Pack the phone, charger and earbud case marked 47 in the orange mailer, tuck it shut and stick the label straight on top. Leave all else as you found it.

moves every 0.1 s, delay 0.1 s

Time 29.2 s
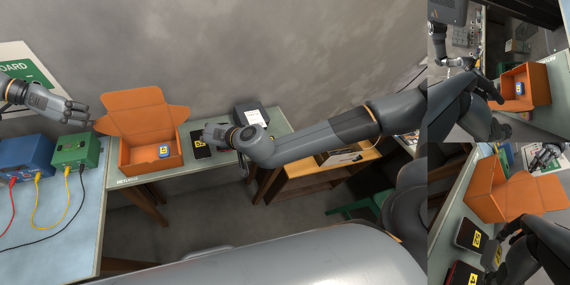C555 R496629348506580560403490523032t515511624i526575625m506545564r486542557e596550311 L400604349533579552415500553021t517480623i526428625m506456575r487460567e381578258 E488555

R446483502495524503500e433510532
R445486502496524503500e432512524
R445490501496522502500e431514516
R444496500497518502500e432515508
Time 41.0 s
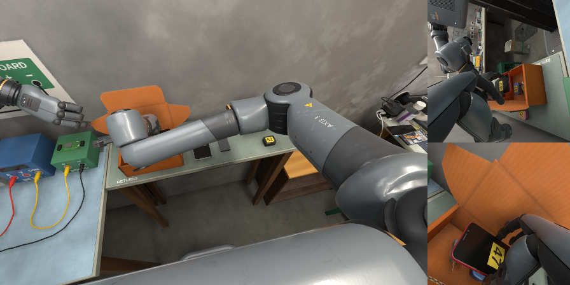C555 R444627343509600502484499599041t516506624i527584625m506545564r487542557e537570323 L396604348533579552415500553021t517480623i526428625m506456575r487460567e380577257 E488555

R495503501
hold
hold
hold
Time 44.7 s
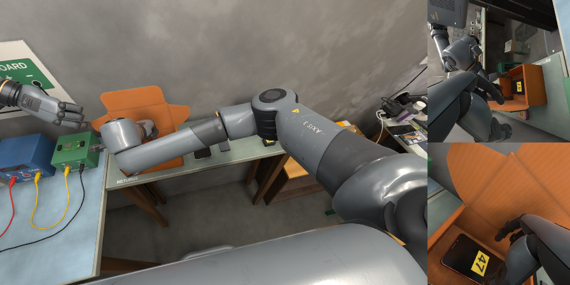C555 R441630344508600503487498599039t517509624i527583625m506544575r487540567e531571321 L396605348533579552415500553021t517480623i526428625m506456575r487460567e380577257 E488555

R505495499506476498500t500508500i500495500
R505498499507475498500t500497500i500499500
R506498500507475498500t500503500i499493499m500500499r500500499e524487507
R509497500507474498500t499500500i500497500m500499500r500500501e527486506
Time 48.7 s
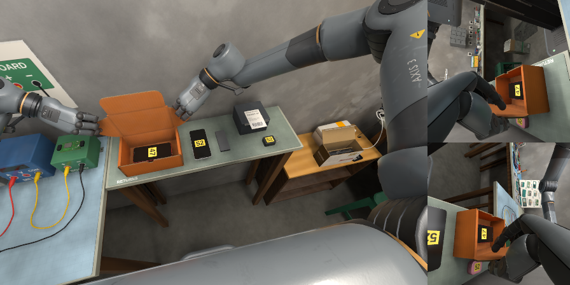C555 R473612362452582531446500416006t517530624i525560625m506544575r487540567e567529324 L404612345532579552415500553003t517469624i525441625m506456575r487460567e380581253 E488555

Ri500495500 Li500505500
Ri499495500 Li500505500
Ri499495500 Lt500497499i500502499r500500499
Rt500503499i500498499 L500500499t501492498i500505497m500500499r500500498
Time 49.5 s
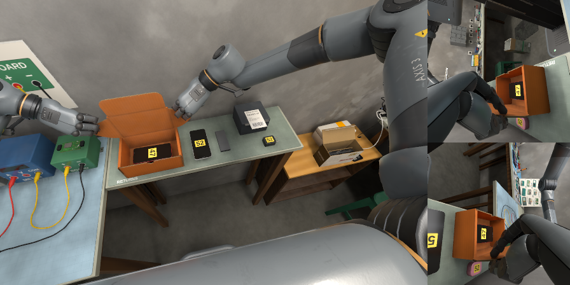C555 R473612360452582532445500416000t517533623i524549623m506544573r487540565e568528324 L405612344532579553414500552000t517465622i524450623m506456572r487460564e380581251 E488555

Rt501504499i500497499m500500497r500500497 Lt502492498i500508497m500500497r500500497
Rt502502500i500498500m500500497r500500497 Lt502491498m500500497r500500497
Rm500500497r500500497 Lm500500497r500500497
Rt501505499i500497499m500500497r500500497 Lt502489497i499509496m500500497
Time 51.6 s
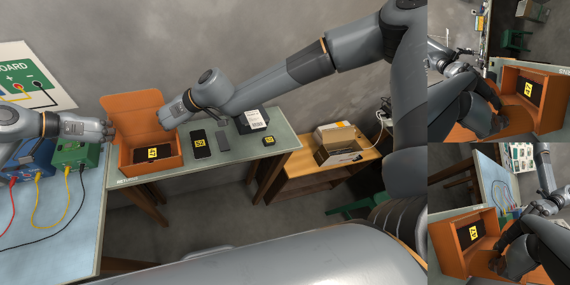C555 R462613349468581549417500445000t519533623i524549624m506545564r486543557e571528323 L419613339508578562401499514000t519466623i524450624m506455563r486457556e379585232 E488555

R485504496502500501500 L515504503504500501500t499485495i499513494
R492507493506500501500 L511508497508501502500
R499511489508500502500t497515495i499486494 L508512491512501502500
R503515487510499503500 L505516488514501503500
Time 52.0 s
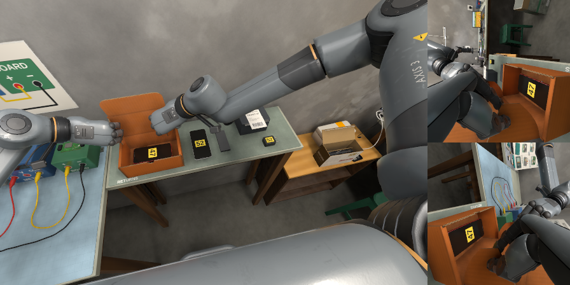C555 R458615347468578554416503447000t520532623i524550624m506545564r486543557e568531324 L424614338506572569401496513000t521467623i524449624m506455563r486457556e380587230 E488555

R504517486510498503500 L503518487515502504500
R505518488510499502500 L501519488515505505500t496484495
R505518490509499502500 L499520490514507506500
R505517492508499502500 L498519492512508506500
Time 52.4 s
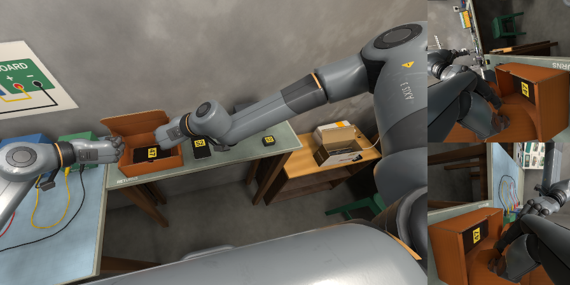C555 R460621342466567566415508448000t519532623i524550624m506545564r486543557e574543324 L424620333504555584402486514000t519467623i524449624m506455563r486457556e385592216 E488555

R505516494507499502500 L498517494511507505500
R506514496506499502500 L498515496509504503500
R506511497505499501500 L497513497507502502500
hold
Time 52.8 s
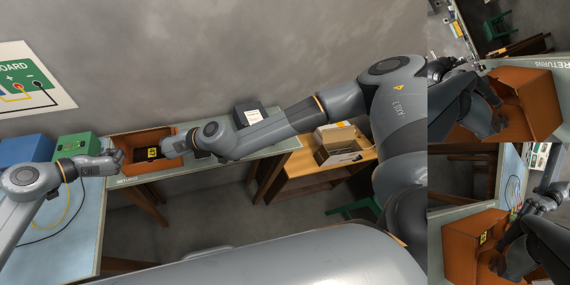C555 R463626340464559572415511448000t517533623i524550624m506545564r486543557e579555322 L423625330507541591404478518000t518466623i524449624m506455563r486457556e392598207 E488555

hold
hold
hold
R499501500 L501502501
Rt499509498i499491496
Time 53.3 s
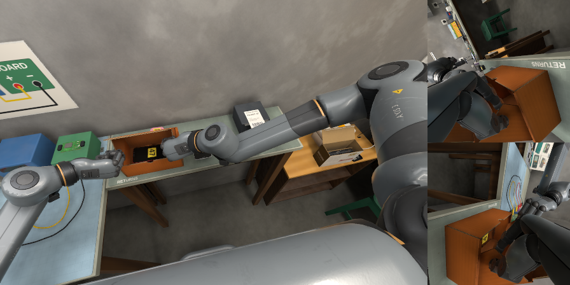C555 R464627340464558573415512448000t517533623i524550624m506545564r486543557e581557321 L422626329507539592404477517000t518466623i524449624m506455563r486457556e393599206 E488555

Rt500502499i500498499
Rt500499500i500501500
Rt500499500i500501500
Rt500499500i500502500 L501502501
Rt500498500i500502500 Lt498487496
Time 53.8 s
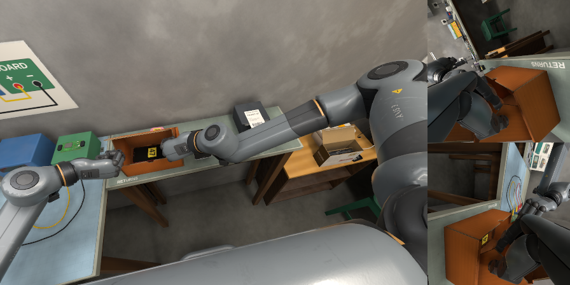C555 R464627339464558573415512448001t517531623i524551625m506545564r486543557e581557321 L422626329508539592404477517000t518465623i524449624m506455563r486457556e394599206 E488555

Rt500494500i501510500m500499503r500499502 L502502501
Rt500492500i501512500m500499506r500499505
Rt499492500m500499507r500499505 L501502501
Ri500505501m500500506r500499506
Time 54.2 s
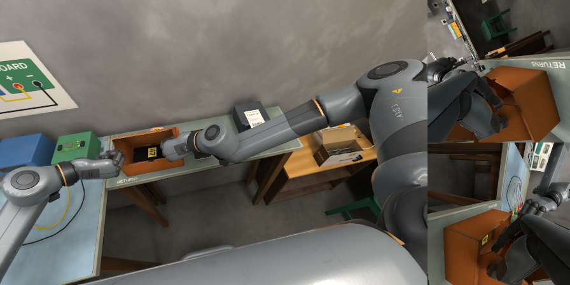C555 R464627339463558573415512448013t517524623i525562624m506544568r487541560e580557321 L422626329508539592404477518000t517466623i524449624m506455563r486457556e393599206 E488555

R501500499t500501500m500500505r500499505
R503500494t500505500i500501500
R505499488t500506500r500500502
R507498483m500500501
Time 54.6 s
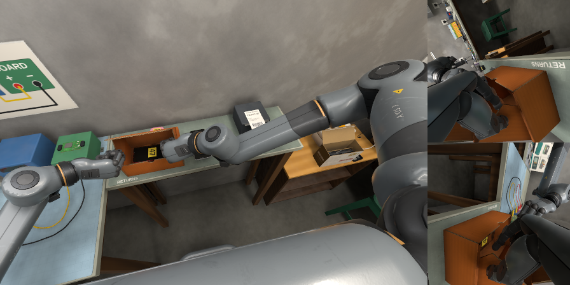C555 R464627337463558573415512448014t517524623i525565625m506544574r487540566e581557321 L422626329508539592404477518000t517465623i524449624m506455563r486457556e393599206 E488555

R509495481t500497500i501506500
R513490481498503501500t500490500i501511500
R512481482496508503500
R500472482493514505500
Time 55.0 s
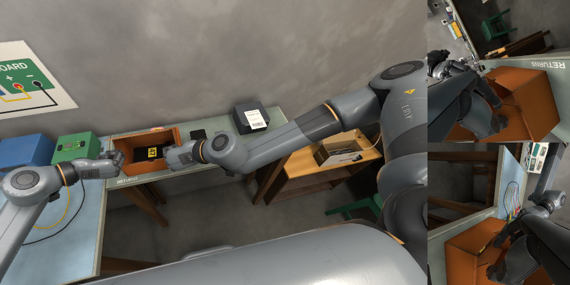C555 R469623329465559573414510451022t517520623i526573625m506544575r487540566e585555319 L422626329508539592404477518000t517465623i524449624m506455563r486457556e394599206 E488555

R487464483490519506500t500498500
R480460487488522507500
R479458491488523507500e472492514
R481457493489522507500e467488514 Le501502501
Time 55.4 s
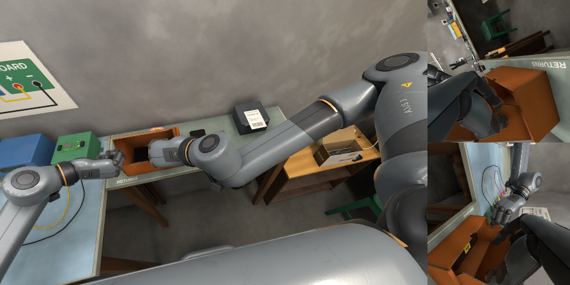C555 R464608323480568571403495477027t517516623i526576625m506544575r487540566e581553321 L422626329508539592404478518000t517465623i524448624m506455563r486457556e393599206 E488555

R482458495489522507500e467490512
R483464497488523507500e467495510
R484472499488523507500e468496508
R487481502489522507500e469500506
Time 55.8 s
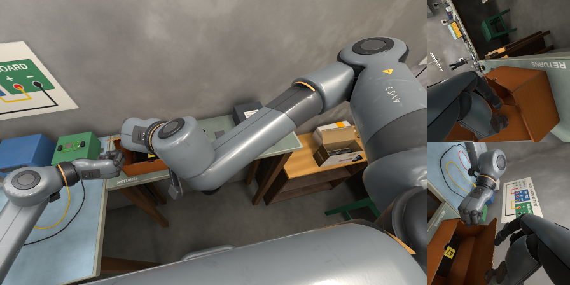C555 R457592320496579561402484513027t517516623i526576625m506544575r487540566e566549326 L422626329508539592404477518000t517465623i524448625m506455563r486457556e394599206 E488555

R489487506489522507500
R491495508489523507500
R492500510489523507500
R492503510489522507500 Li499516492
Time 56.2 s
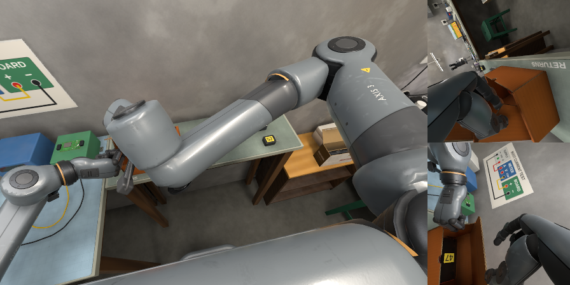C555 R452586322506588546415480548027t517516623i526576625m506544575r487540566e554550328 L422625329508539592404477518000t517465623i524448625m506455563r486457556e394599206 E488555

R493504511489522508500
R494505511489523508500e484511498
R494505510489522507500
R492505508490519506500
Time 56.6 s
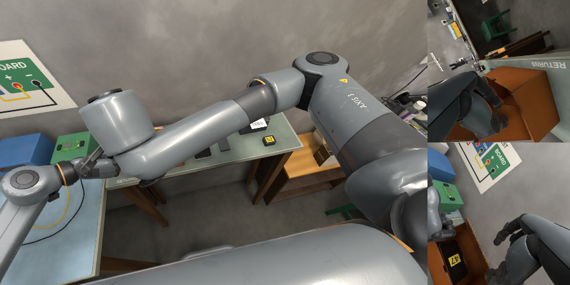C555 R450589326508596527439483577027t517516623i526576625m506544575r487540566e547556328 L422626329508539592404477518000t517465623i524448624m506455563r486457556e394599206 E488555

R492509507492515505500
R489515503495509503500
R489517500498504501500
R492511499
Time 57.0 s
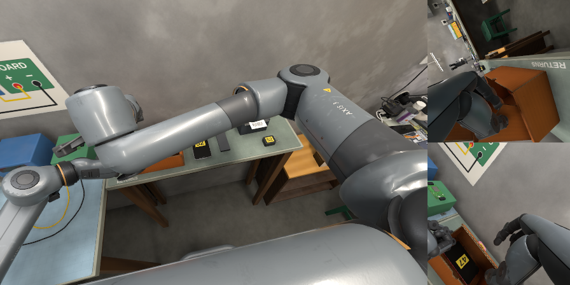C555 R445594327506599516455489589027t517516623i526576625m506544575r487540566e541561326 L422626329508539592404477518000t517465623i524448624m506455563r486457556e394599206 E488555

R498504500
hold
hold
R503510492t500501500
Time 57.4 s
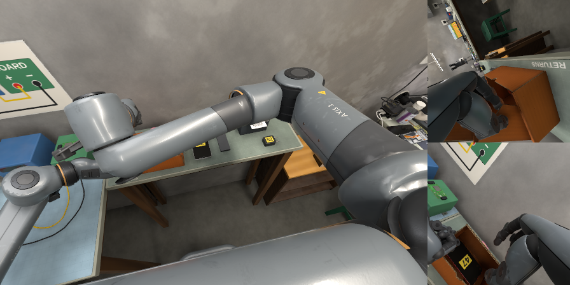C555 R444596327506599516456489589027t517516623i526576625m506544575r487540566e539563326 L422626329508539592404477518000t517465623i524448624m506455563r486457556e394599206 E488555

R505520485t501505500i500496500m500500499r500500499
R505521485502500501500t500502500i500498500m500500501r500500501
R503519488503501502500t500502500i500498500m500500501r500499500e500506498 Lt498488497
R502520490505501503500t500505499i499494499m500500498r500500499 L500499501500500501500
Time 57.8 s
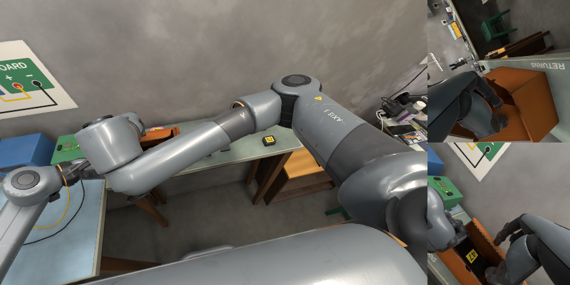C555 R446603322505598518456486589024t517519623i526575625m506544575r487540567e540566325 L422627329508539592404477518000t517464623i524448625m506455563r486457556e394599206 E488555

R502520493506500504500r500500497
R500515497504501504500t500505499i499493499m500500497r500500497
R499508501502502502500t500505500i499493500m500500497r500500497
R498505502501502501500t500505500i499493499m500500497r500500497 L500499500
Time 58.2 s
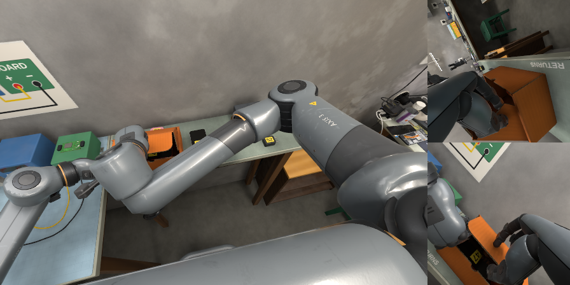C555 R446609320499597525459477588016t517524622i526570624m506544572r487540564e540569324 L422627329507539592404477518000t518464623i524447625m506455563r486457556e394599206 E488555

R498504503501502501500t500506500i499492499m500500497r500500497
R498504503500503501500t500507499i499491498m500500497r500500497 Lt497490497
R499503503499504500500t500508498i499491498m500500497r500501498 Lt498493497i499513494
R499503502t501508498i499491498m500500497 Lt499497499i499505498
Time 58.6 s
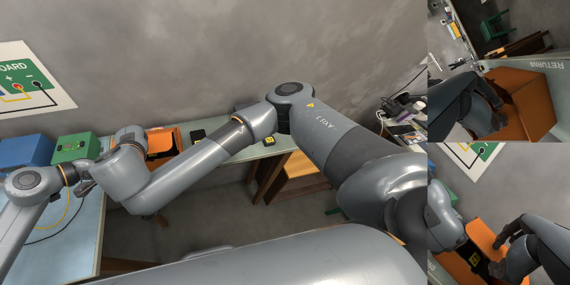C555 R445609321498596527464474590009t517529623i525566624m506544568r487540560e539570323 L422627329507539592404477517000t518464623i524447625m506455563r486457556e394599205 E488555

Rr500501499 Lt500501500i500499500
Ri499491498r500501499 Li500499500
Rt501508498 Lt499502500i500499500
Lt499502500i500498500
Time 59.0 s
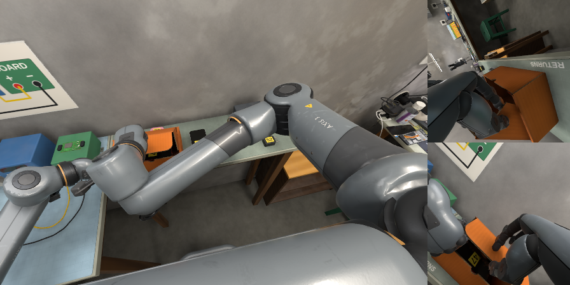C555 R445609321498596526465475590006t516530622i525562623m506544566r487542559e538570323 L422627330507539592404476518000t518466623i524445625m506455563r486457556e394599206 E488555

Rt501508498i499493498 Lt499505500i500493500m500501502r500501502
Lt499508500i501490500m500501505
Lt500506500m500500506r500502508
Lt500502500m500500506
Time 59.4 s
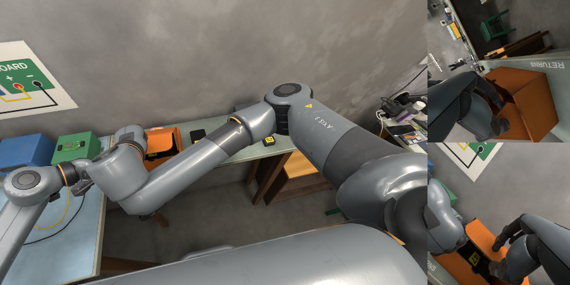C555 R445609321498596526465475590006t516530622i525561623m506544566r487542558e538570323 L422627329508539592405476518009t517472623i525437625m506456567r487458558e394599206 E488555

R501503503 L500500500t500499500i500499500m500500506r500503508
R500503503498501498500 L501500495m500501505r500500507
R500502503497501497500 L502499489m500500503r500499507
R500501502497500498500t501503500i500500501 L501498483
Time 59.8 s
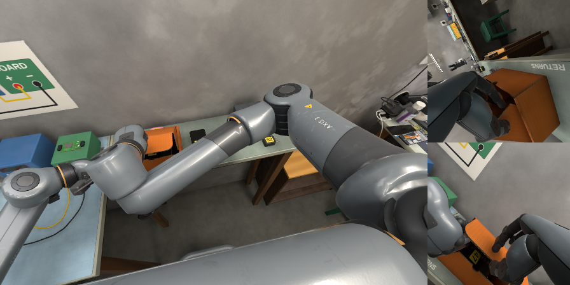C555 R445609321500597525465477591004t516531622i525560623m506544566r487542558e538570323 L423627328508539592404477518010t517473623i525435625m506456574r487461569e394599205 E488555

R500501502m500500502r500500502 L498497479r500499499
L487495481497499499500r500500496
Rt501505499i500498499m500500502r500499502 L475493488494498498500
Rt501505499i500498499m500500502 L467494505488497495500r500501498
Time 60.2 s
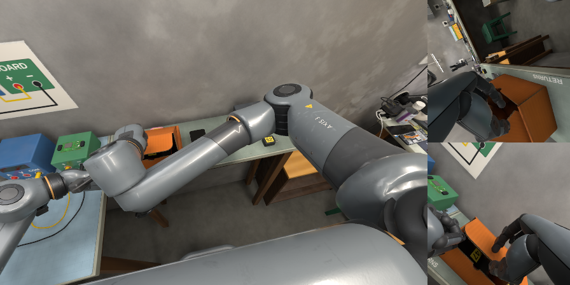C555 R445609321501597523465479591004t516531623i525560624m506544567r487542560e537570323 L419624320507542591404478517010t517472623i525435625m506456575r487459568e395595197 E488555

Rr500499501 L464495523483495492500t500498500i500503500r500500499
L473496538480494491500t500496500i500506500
Ri500498500 L485498546478493490500t500496500e476492563
L493498551477493490500t500496500i500506500e484494569
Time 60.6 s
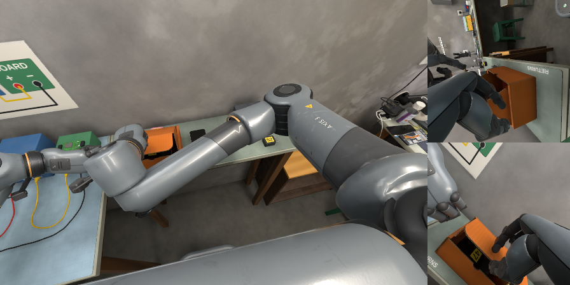C555 R445609321501597523465479591004t516531623i525559623m506544569r487541561e538570323 L406623333507566575401496512005t517469623i525440625m506456575r487460567e382589217 E488555

L499499552477493491500t500496500i500506500e493494572
L503501551478493491500t500496500i500506500
L509505548478493491500t500496500i500506499
L518512540478493491500t500496500i500505499
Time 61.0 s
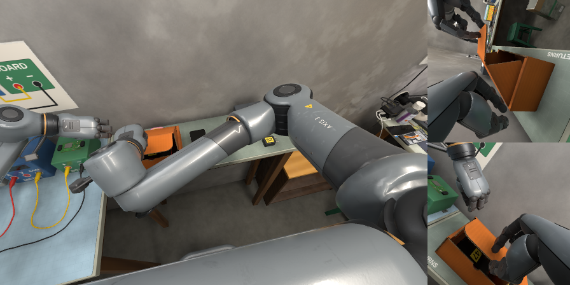C555 R445609321501597523465479591004t516531623i525559624m506544569r487541561e538570323 L406625351510585552401511502000t517465623i524446625m506456575r487460567e381588241 E488555

L527519531479494492500t500496500i500503500
R500501502 L533524520482494492500t500496500
L533525512485494494500t500495500
L525526506489496496500t500497499i500504499
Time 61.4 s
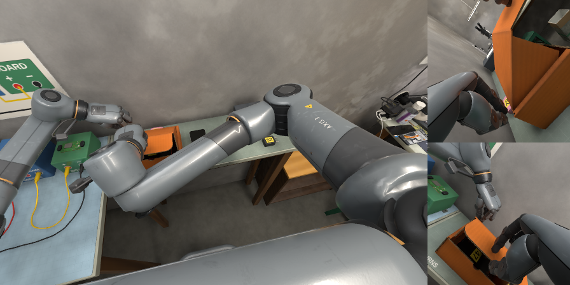C555 R445609321501597523465479591004t516531623i525559624m506544569r487541561e537570323 L418634362518595526403522488000t517461624i524448625m506456575r487460567e389587264 E488555

L516524503494498497500t500493498i499508497m500500499r500500498
L507520498i499507498m500500497r500500497
R500502502501500500500 L503514495t501495499i500504499r500500497
R501506499506500503500 L501510494t501497499i500503499m500500497r500500497
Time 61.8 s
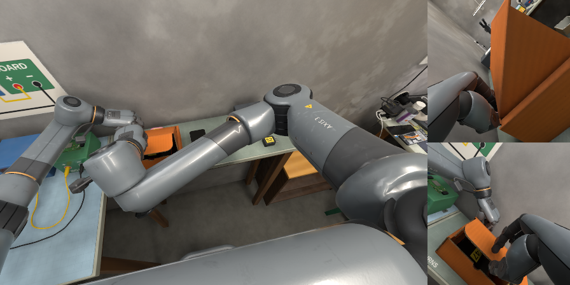C555 R445610321501597523465479591004t516531623i525558623m506544569r487541561e537571323 L424642363521596519405525483000t516460624i524450625m506456573r487459565e395590269 E488555

R502512497511499507500 Lt501497499i500501499r500500499
R502515498513498509500e504503500 Lt501497499m500501500
R502514500513498510500e504502500 L500508496500501501500t501495498i500503499m500500501
R501513502513497510500 Li500502499m500500499r500500499
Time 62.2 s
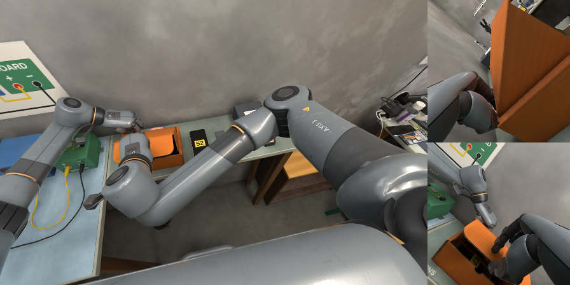C555 R445614320490592538466461586005t516530623i525558623m506544569r487541561e539572323 L423642362522596518405525482000t516461624i524451624m506456571r487459563e395590269 E488555

R501513503513496510500 L502507497
R501513505513495510500 Lt501496499m500500498
R500513506513494510500 Lt501496499r500499499
R501512508512493510500e504499501
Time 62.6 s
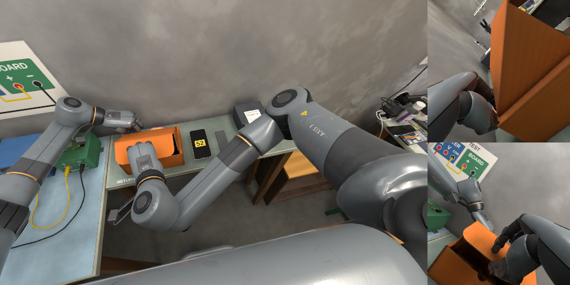C555 R445618321473580553469441574004t516530623i525558623m506544569r487541561e541573323 L424642362522596518405525482000t516461623i524451624m506456569r487459562e395590269 E488555

R501512509512492510500e504497502
R500511510511491510500 Li500501500
R500511511509491509500
R499510512505495505500t501506499i500499500 Lt501497499
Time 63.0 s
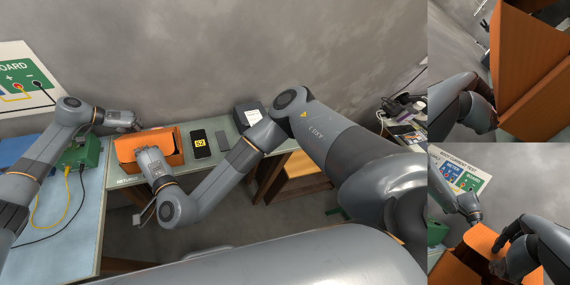C555 R445622324455565561471425559003t517532623i525558623m506544569r487541561e543573323 L424642362522596518405525482000t516460623i524450625m506456569r487459561e395590269 E488555

R498509512501499501500t501505499 Li500502499
R497507512496503494500t500501500i500501500m500500502r500500502
R497506509493507489500t500495501i501506501m500500504r500500504
R500502499492507488500t499490502i501509502m500500505r500500505e494498500
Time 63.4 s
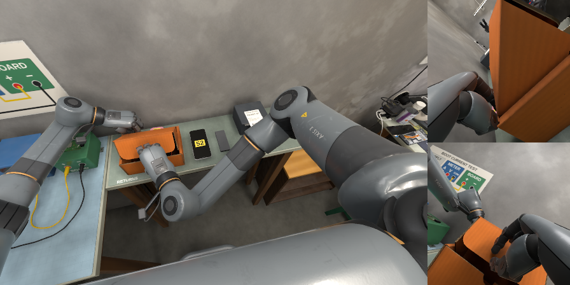C555 R444625328457567560469426560000t517536622i524557623m506544570r487541562e544573323 L424642362522596518405525482000t516461623i524451624m506456569r487459561e395590269 E488555

R502498489492505489500t500493501
R502495488493503492500t500494501i501509502
R502496491495502495500i501507501
R501498495i501507501
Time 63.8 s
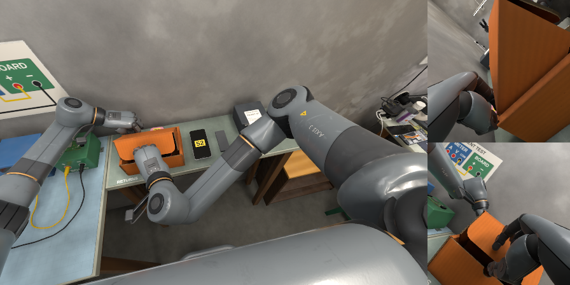C555 R445625324471579555464438570012t517527624i525566625m506544575r487541567e542573323 L424643362522596517405525482000t516461623i524450624m506456569r487459561e395591269 E488555

hold
L499503497
Ri500502500
hold
Ri500501500 L499501498i500502499
L499492499
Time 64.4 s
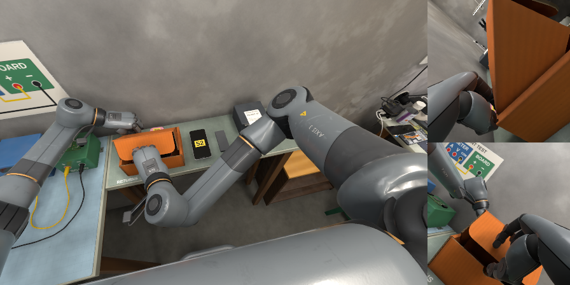C555 R445625323472579554463439570015t517525624i526570625m506544575r487541567e542573323 L424643362521596518405524482000t516460623i524450625m506456569r487459561e395591268 E488555

L500481499
R500500500i500500501 L502468493
Ri500500501 L504463486
Ri500499500 L505461482
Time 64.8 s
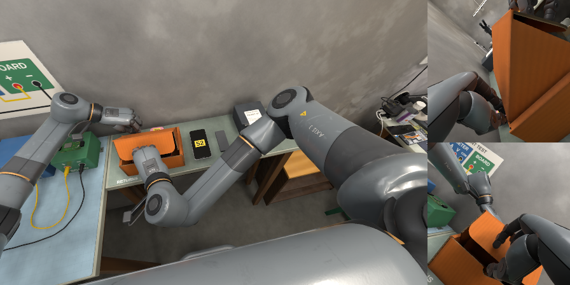C555 R445625323472579554463439570015t517525624i526569625m506544575r487541567e542573323 L424636360521596518404524483000t516460623i524449624m506456569r487459561e392589266 E488555

L505462481e486494481
L506465476
L507471471
L506484473
